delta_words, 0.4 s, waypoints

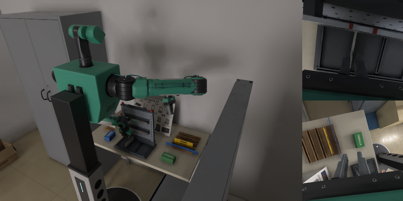R 120 798 1265, 12 92 -38, -56 -25 -79, 22. L -225 1062 1310, 13 96 23, 87 0 -48, 11. Base. Camera 1149, -2 48 88, 100 4 0

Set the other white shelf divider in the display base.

R right 0 tipaway 0 L left 43 up 62 away 10 tipaway 1 ccw 11 tipright 1 B500500500
